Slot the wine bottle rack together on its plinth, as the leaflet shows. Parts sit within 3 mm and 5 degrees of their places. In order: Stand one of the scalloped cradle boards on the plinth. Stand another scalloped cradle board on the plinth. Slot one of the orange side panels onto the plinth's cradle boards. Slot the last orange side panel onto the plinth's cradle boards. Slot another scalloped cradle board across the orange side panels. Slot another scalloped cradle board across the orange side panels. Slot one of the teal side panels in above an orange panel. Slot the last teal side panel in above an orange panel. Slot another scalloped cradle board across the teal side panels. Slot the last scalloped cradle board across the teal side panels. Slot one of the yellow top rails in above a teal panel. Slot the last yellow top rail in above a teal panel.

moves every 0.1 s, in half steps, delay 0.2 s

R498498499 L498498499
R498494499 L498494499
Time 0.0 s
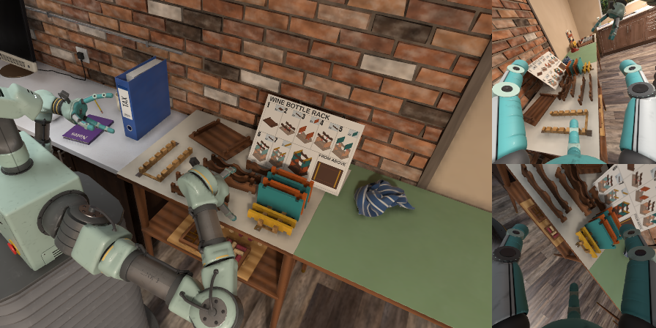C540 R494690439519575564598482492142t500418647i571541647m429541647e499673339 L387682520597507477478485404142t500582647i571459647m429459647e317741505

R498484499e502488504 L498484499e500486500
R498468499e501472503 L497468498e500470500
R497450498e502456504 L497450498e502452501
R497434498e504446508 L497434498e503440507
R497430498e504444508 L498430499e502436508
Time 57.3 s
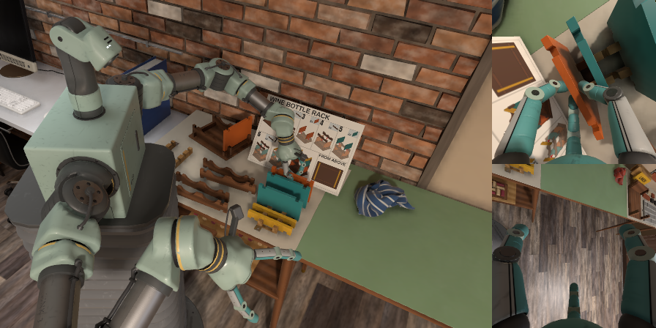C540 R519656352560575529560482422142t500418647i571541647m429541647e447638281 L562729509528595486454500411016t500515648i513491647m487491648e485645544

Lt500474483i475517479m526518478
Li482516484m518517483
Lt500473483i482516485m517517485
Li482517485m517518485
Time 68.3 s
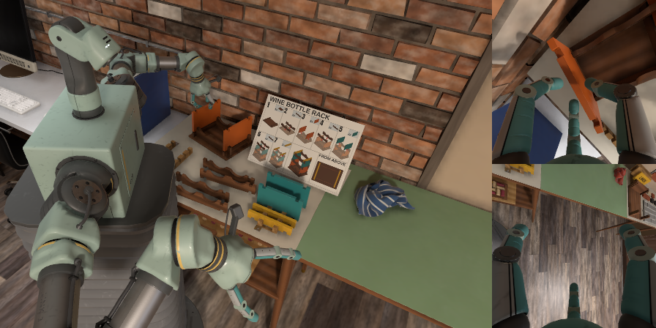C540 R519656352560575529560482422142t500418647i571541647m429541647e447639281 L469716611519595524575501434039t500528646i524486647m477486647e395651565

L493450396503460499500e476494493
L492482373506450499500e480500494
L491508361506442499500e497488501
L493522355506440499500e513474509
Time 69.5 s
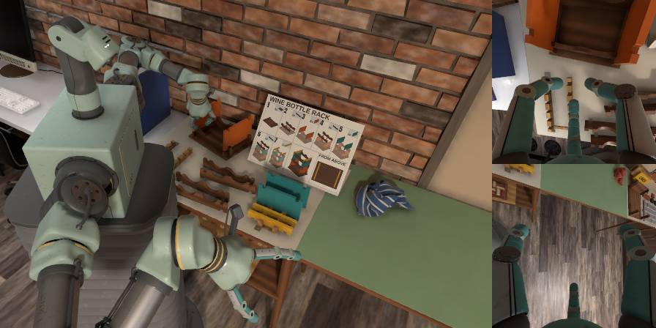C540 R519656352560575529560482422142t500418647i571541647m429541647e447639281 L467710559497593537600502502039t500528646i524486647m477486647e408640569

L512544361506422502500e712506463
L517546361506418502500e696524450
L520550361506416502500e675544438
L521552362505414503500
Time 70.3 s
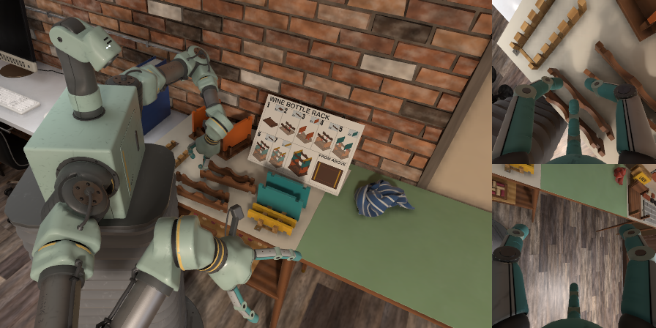C540 R519656352560575529560482422142t500418647i571541647m429541647e447639281 L472725517466590528566501575039t500528646i524486647m477486647e465644559

L502540475
hold
hold
hold
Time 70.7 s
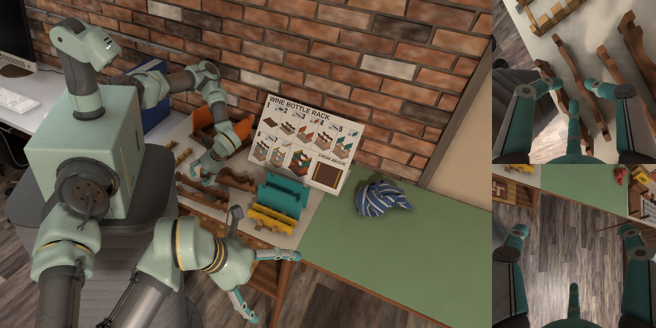C540 R519656351560575529560482422142t500418647i571541647m429541647e447639281 L474734506459589522547500588039t500528646i524486647m477486647e472654553

hold
hold
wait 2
L498498503
L497500505
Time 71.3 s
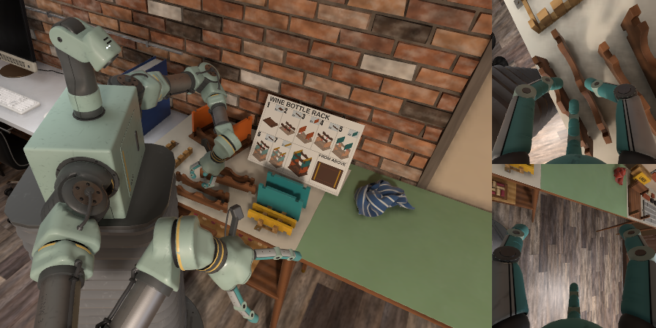C540 R519656352560575529560482422142t500418647i571541647m429541647e447639281 L474735506459589521546500589039t500528646i524486647m477486647e472654552

hold
hold
L499498502
hold
hold
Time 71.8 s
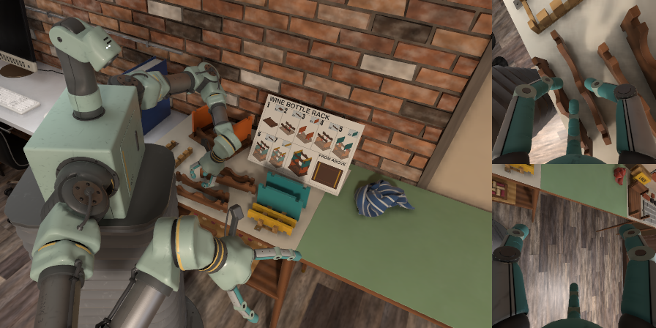C540 R519656352560575529560482422142t500418647i571541647m429541647e447639281 L474736506459589521546500589039t500528646i524486647m477486647e472654553

L498512499
L497526498
L497542498
L497548501
L497544501
L499536502
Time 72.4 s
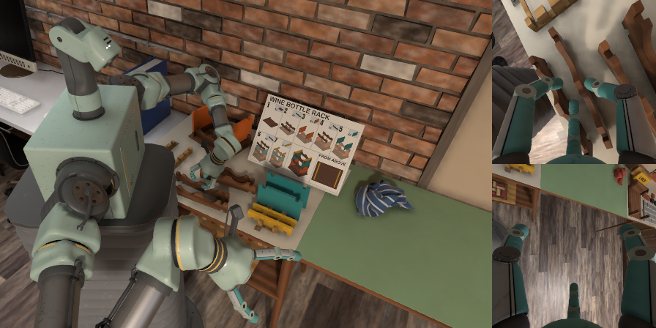C540 R519656352560575529560482422142t500418647i571541647m429541647e447639281 L474739506459589521546500589039t500528646i524486647m477486647e472656552

L497522501
hold
L497504501
hold
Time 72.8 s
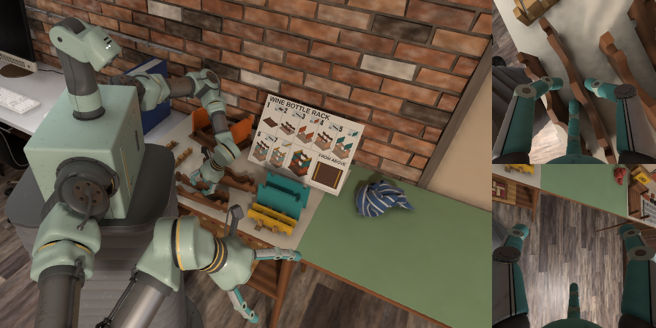C540 R519656352560575529560482422142t500418647i571541647m429541647e447639281 L474745506459589521546500589039t500528646i524486647m477486647e472660551

hold
Lt500497500i496502500m504502500
Lt500489500i489506500m510506500
Lt500489500i489506500m510506500
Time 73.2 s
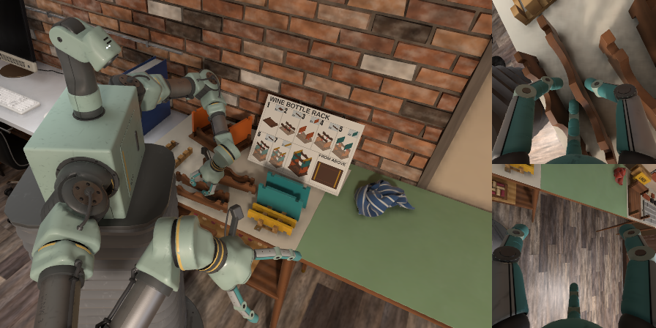C540 R519656352560575529560482422142t500418647i571541647m429541647e447639281 L474746506459589521546500589039t500527646i524486647m477486647e472660550

Lt500489501i489507500m511506500
Lt500498499i496503498m504503498
Lt500490494i486509491m514508491
Lt500480487i476514481m523514481
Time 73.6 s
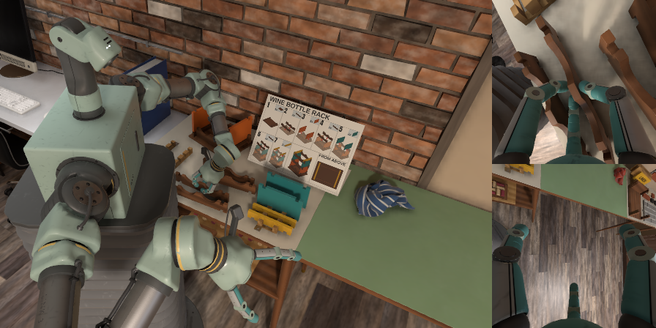C540 R519656352560575529560482422142t500418647i571541647m429541647e447639281 L474746506459589521546500589017t500517647i513492647m487492647e472660550

Lt500474483i473517477m527517477
Li480516483m520516483
Lt500476486i478516481m522516481
hold
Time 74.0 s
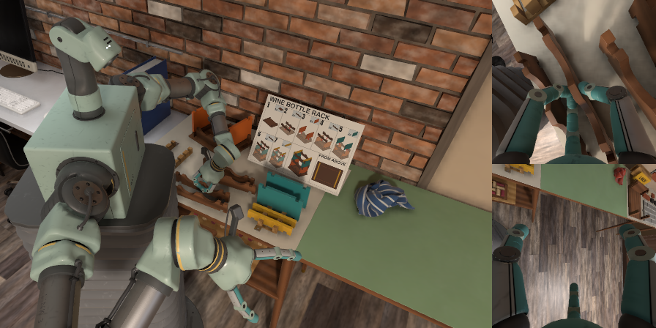C540 R519656352560575529560482422142t500418647i571541647m429541647e447639281 L474746506459589521546500589006t500516645i505493642m495493642e472660550

hold
L497476501
L498454503
L499424519501502498500
L500404539501504498500
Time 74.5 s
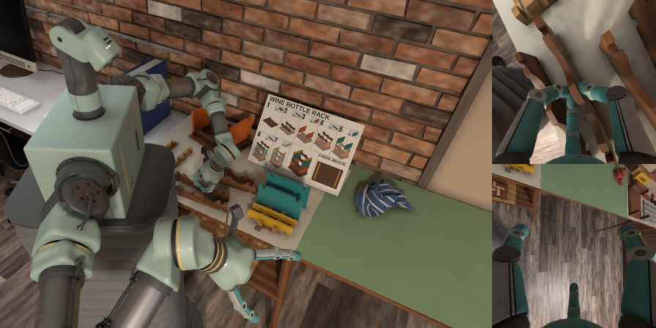C540 R519656352560575529560482422142t500418647i571541647m429541647e447639281 L474745506459589521546500589006t500515645i505493642m495493642e472660551

L501396566501508498500
L501396588501510498500
L501402602500510500500
L501406612502512501500
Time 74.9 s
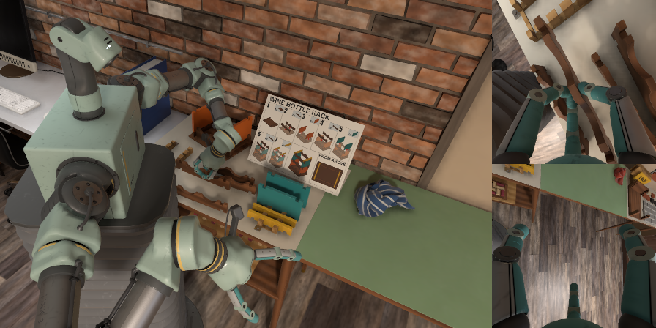C540 R519656352560575529560482422142t500418647i571541647m429541647e447639281 L474731512461589522548499588006t500515645i505493642m495493642e469652555

L501412616502512501500
L503418620503514499500
L502426625503514499500
L503432628503514499500
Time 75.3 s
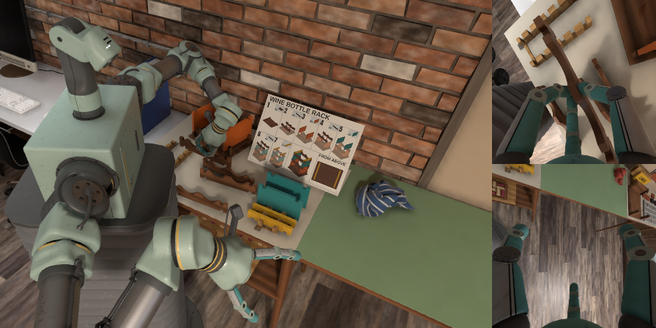C540 R519656352560575529560482422142t500418647i571541647m429541647e447639281 L475717529462589525553499585006t500515645i505493642m495493642e456640564

L502442632503514499500
L503450635503514499500
L502462639503516499500
L504472640503516499500
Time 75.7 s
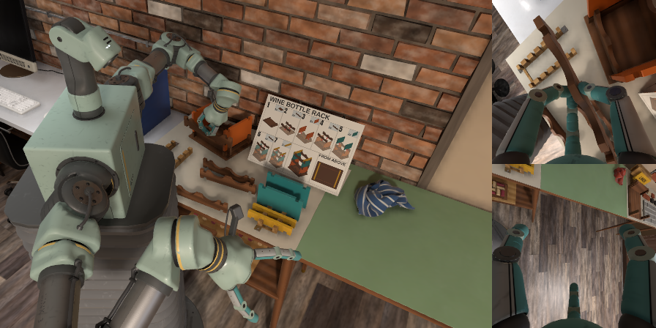C540 R519656352560575529560482422142t500418647i571541647m429541647e447639281 L476707549465589528559498580006t500515645i505493642m495493642e441635568

L503486638503516499500
L502500625503514499500
L502518593
L499530558501508498500
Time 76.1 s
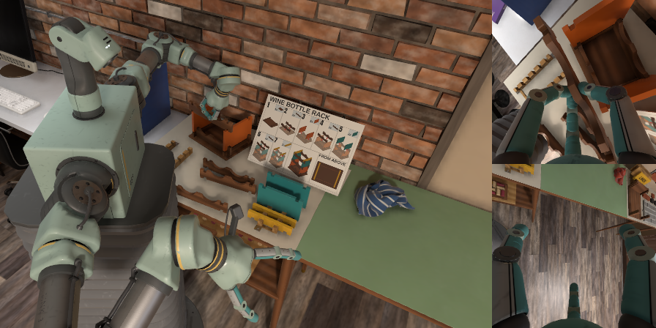C540 R519656352560575529560482422142t500418647i571541647m429541647e447639281 L477703571468589531565497576006t500515645i505493642m495493642e430635570

L498526528
hold
hold
hold
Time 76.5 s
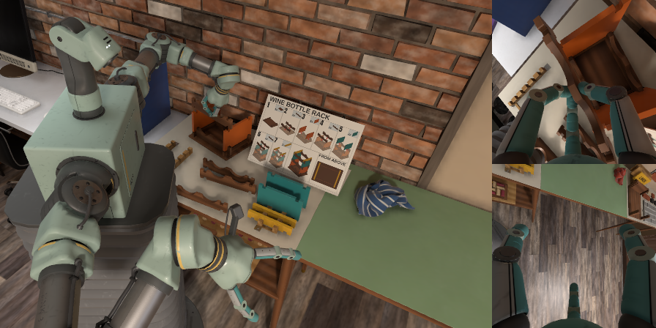C540 R519656352560575529560482422142t500418647i571541647m429541647e447639281 L477707581469589533568497573006t500515645i505493642m495493642e428636570

hold
hold
hold
L499496497
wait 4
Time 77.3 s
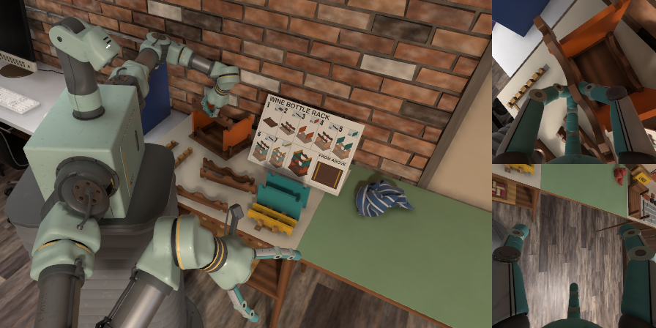C540 R519656352560575529560482422142t500418647i571541647m429541647e447639281 L477708581470589533569496573006t500515645i505493642m495493642e427636570

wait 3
L498498499500498500500
L499502497501498503500
L499506497501496503500
L499510497
L498512499
L497512501
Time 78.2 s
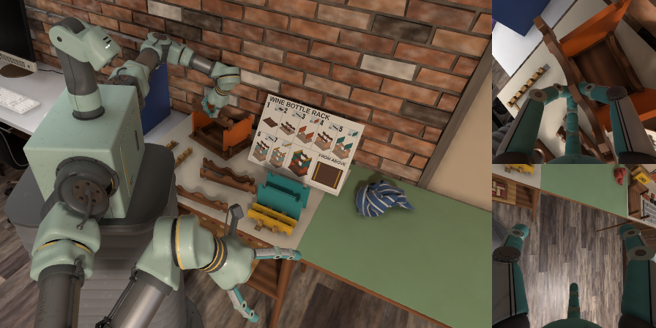C540 R519656352560575529560482422142t500418647i571541647m429541647e447639281 L477708581469589533568497573006t500515645i505493642m495493642e429636570

L496512499
L497512498
L497512498
L498512499
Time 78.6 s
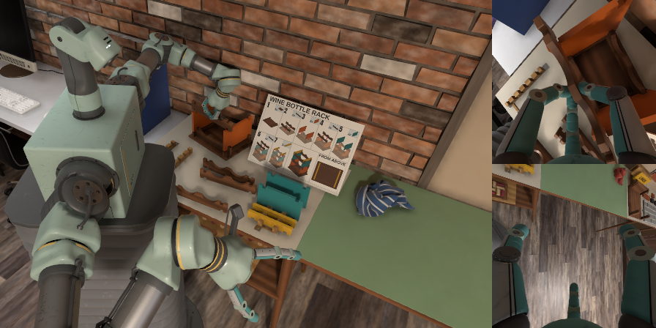C540 R519656352560575529560482422142t500418647i571541647m429541647e447639281 L477711581468589533567497574006t500515645i505493642m495493642e430636570

L498512499
L498510499
L497510498
L496510499
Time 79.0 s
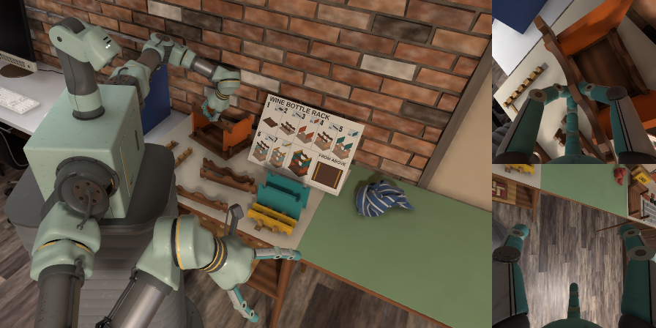C540 R519656352560575529560482422142t500418647i571541647m429541647e447639281 L477713580468589533567497574006t500515645i505493642m495493642e430636570

L496510499
hold
hold
hold
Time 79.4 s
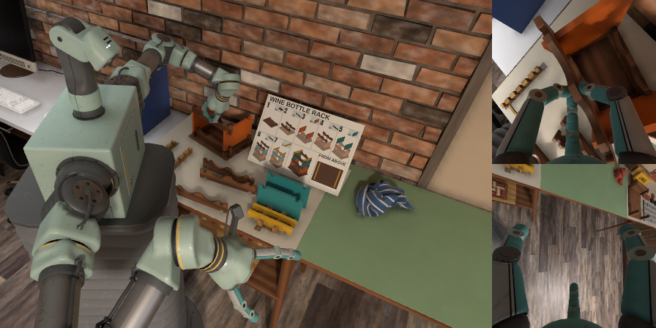C540 R519656352560575529560482422142t500418647i571541647m429541647e447639281 L477715581468589533567497574006t500515645i505493642m495493642e431637570

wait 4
L498498499
hold
hold
L497498501
L498498499
hold
hold
Li479516481m521516481
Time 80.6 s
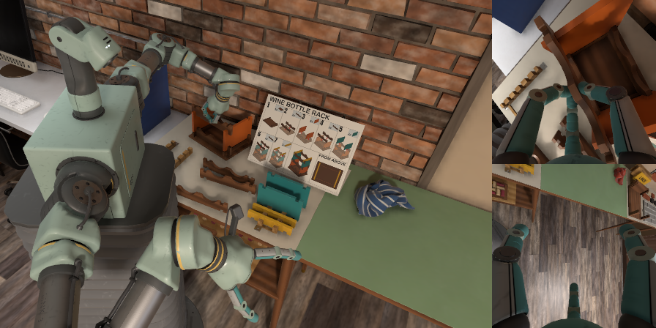C540 R519656352560575529560482422142t500418647i571541647m429541647e447639281 L477715580468589533567497574006t500515645i505493642m495493642e431637570

Li480516481m520516481
hold
Li481516481m519516481
hold
Lt500480488i485514484m515514484
Lt500491496i496506495m504506495
Lt500501500i505500500m495500500
Lt500502500i506499501m494499501
Lt500503500i507499501m493499501
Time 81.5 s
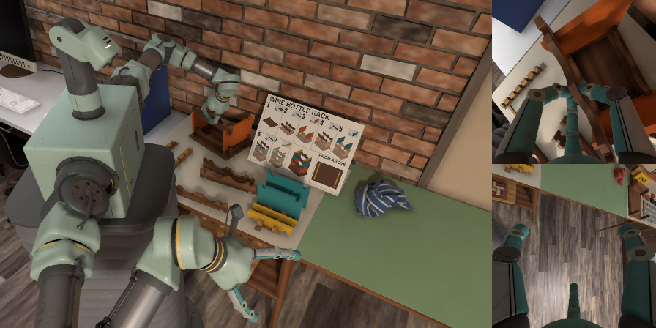C540 R519656352560575529560482422142t500418647i571541647m429541647e447639281 L477715580468589533567497574007t500516645i506493642m494493641e431637570

Lt500503500i506498501m494498501
Lt500510501i513494503m487495503
Li512495503m488495503
Lt500506501i510496503m489496503
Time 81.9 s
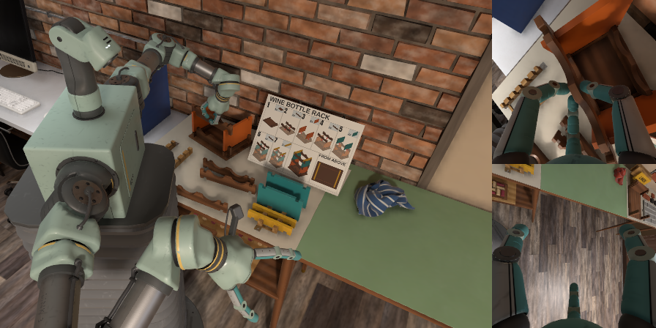C540 R519656352560575529560482422142t500418647i571541647m429541647e447639281 L477715580468589533567497574018t500520645i513491643m487491642e431637570

Lm494498502
L498494499
L497480501
L497458501
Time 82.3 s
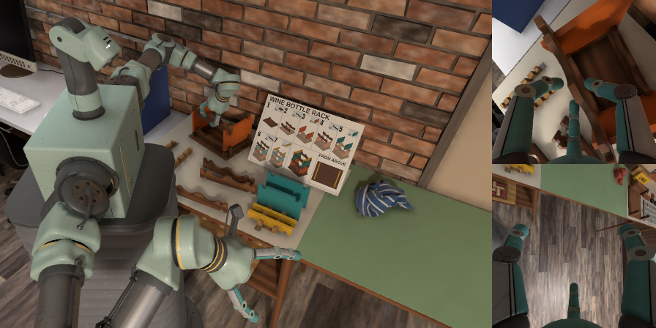C540 R519656352560575529560482422142t500418647i571541647m429541647e447639281 L477715580468589533567497574039t500527646i524487646m476487646e431637570

L496426499
L498398496
L504398476498498499500m501500500
L514418451499492502500
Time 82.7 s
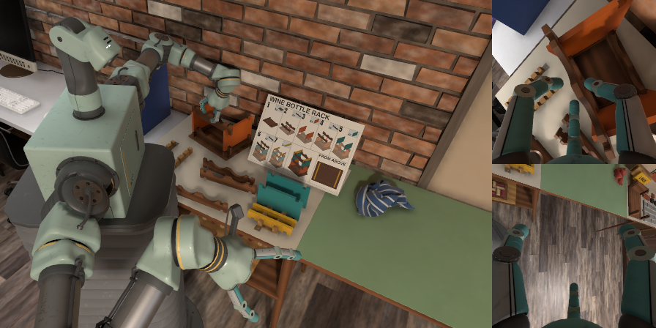C540 R519656352560575529560482422142t500418647i571541647m429541647e447639281 L477709581468589533567497574040t500527646i524486646m475487646e429636570

L526462419499486502500
L536506394499482502500m500500501
L540540377499480502500
L539560372499478502500
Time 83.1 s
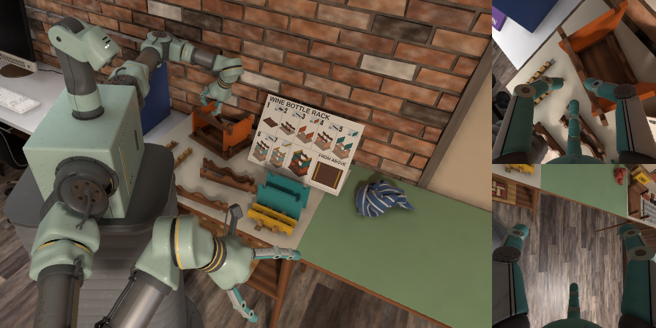C540 R519656352560575529560482422142t500418647i571541647m429541647e447639281 L480698573467589531564497577039t500527646i524486646m476487646e430635570

L540568370497478501500
L539572372497478501500e609524468
L537572371497478501500
L538572369497478501500
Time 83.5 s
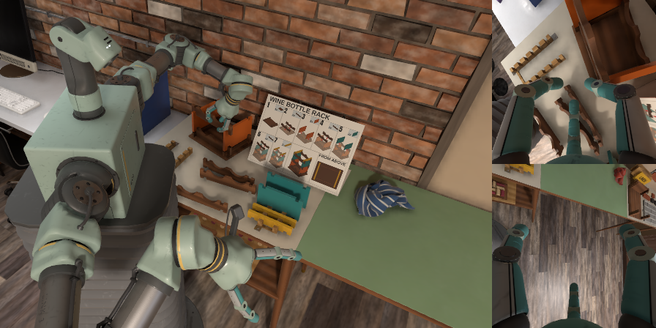C540 R519656352560575529560482422142t500418647i571541647m429541647e447639281 L486706554463589527555498583040t500527646i524486646m476486647e444635567

L540574370497478501500
L539576372497478501500
L538580381497480501500
L533582392497482498500
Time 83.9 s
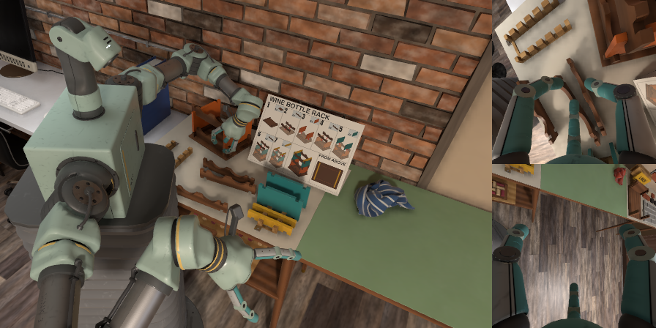C540 R519656352560575529560482422142t500418647i571541647m429541647e447639281 L493718534459589522546499589039t500527646i524486646m476486647e461641561

L524578419497486498500
L512568447
L505548475
hold
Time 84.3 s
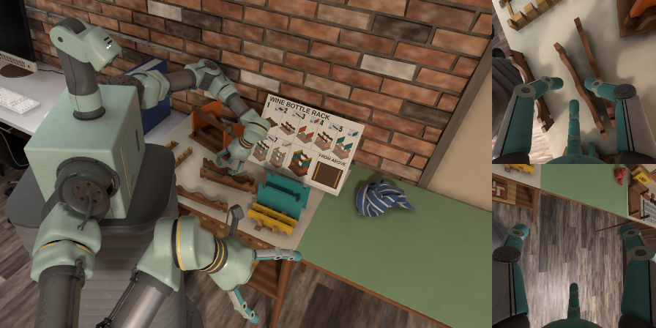C540 R519656352560575529560482422142t500418647i571541647m429541647e447639281 L498731518457589517537500593039t500527646i524486646m476486647e473651553

L499510497
L498502499500500500500
hold
hold
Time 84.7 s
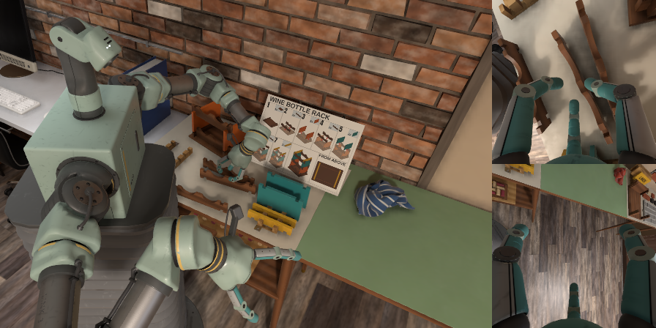C540 R519656352560575529560482422142t500418647i571541647m429541647e447639281 L499735516458589516536501593039t500527646i524486646m476486647e475656550

hold
hold
hold
L498498503
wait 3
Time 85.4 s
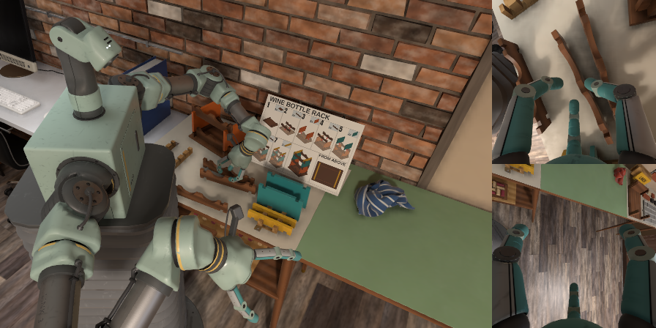C540 R519656352560575529560482422142t500418647i571541647m429541647e447639281 L499735516457589516536501593039t500527646i524486646m476486647e475656550

L499512502
L501526503501498498500
L501542503
L501548503
L499544502
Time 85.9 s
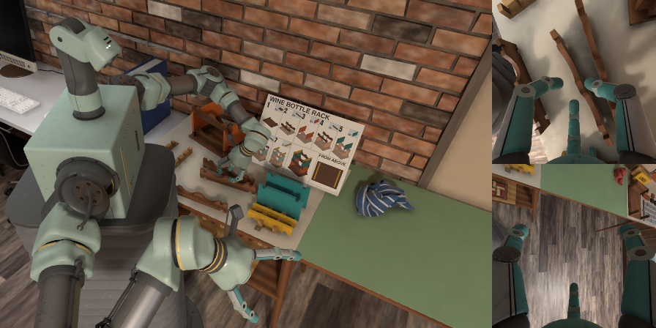C540 R519656352560575529560482422142t500418647i571541647m429541647e447639281 L499737516457589516536500593039t500527646i524486646m476486647e475656550

L497536501
L497522501
hold
hold
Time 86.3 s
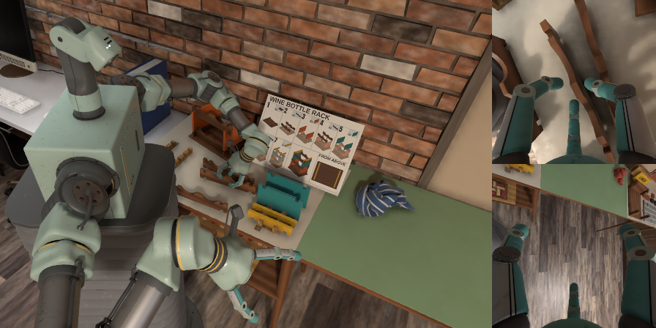C540 R519656352560575529560482422142t500418647i571541647m429541647e447639281 L499744516457589516535500594039t500527646i524486646m476486647e476660548

hold
Lt500496500i497501501m504502500
Lt500488500i491505501m511506500
Li490505500
Lt500488500i489506500m512506500
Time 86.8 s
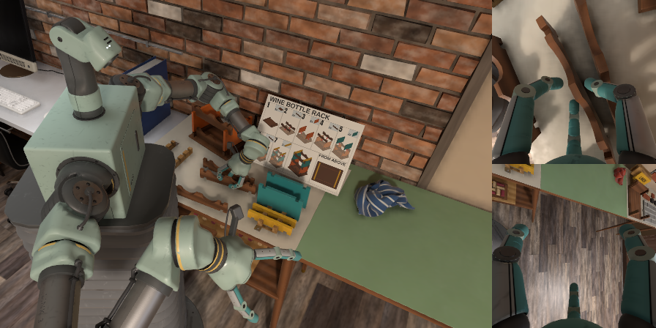C540 R519656352560575529560482422142t500418647i571541647m429541647e447639281 L499746516458589516535500594039t500527646i524486646m476487647e476661548

Lt500497499i495503498m505503498
Lt500488494i485509491m516510490
Lt500479486i476516481m525516479
Lt500473482i473518477m527518476
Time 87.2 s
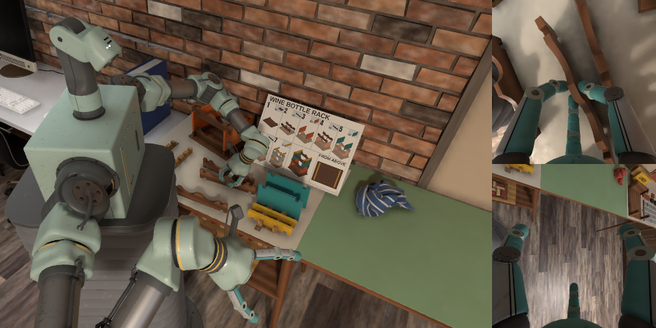C540 R519656352560575529560482422142t500418647i571541647m429541647e447639281 L499746516458589516535500594016t500516647i514491647m488491647e476661548

Li481516484m519517483
Lt500474484i478517481m522517480
Lt500475485
hold
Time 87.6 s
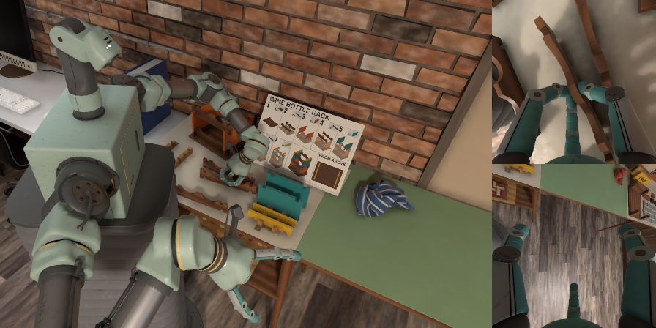C540 R519656352560575529560482422142t500418647i571541647m429541647e447639281 L499746516458589516535500594006t500514645i506492642m495492642e476661548

hold
L498478499
L499452502
L498418506
